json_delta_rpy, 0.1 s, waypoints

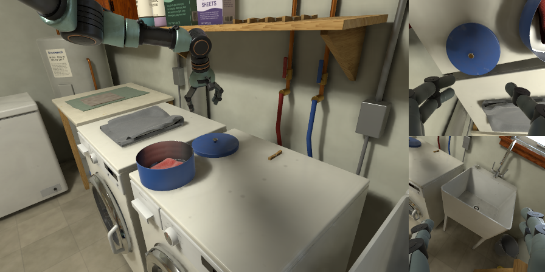R 640 -263 328, 44 72 -54, 89 -29 35, 126, tips 0 -75 146, 12 74 147, -12 74 147. L 365 758 205, -1 33 -94, -90 -41 -14, 74, tips 0 52 146, 12 -39 140, -12 -41 143. Camera 466 -114 492, -11 90 -43, 99 10 -6

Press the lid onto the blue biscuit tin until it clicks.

{"right": {"position": {"x": 0.5, "y": -1.1, "z": -0.4}, "rotation": {"roll": 0.0, "pitch": -0.1, "yaw": 0.0}}, "left": {"position": {"x": 10.0, "y": 17.9, "z": 7.7}, "rotation": {"roll": 1.3, "pitch": 0.1, "yaw": -5.1}, "grip": 0.50, "thumb": {"thumb_x": 0.0, "thumb_y": -6.1, "thumb_z": -0.5}, "index": {"index_x": 0.0, "index_y": 8.8, "index_z": -9.8}, "middle": {"middle_x": 0.0, "middle_y": 8.2, "middle_z": -10.6}}}
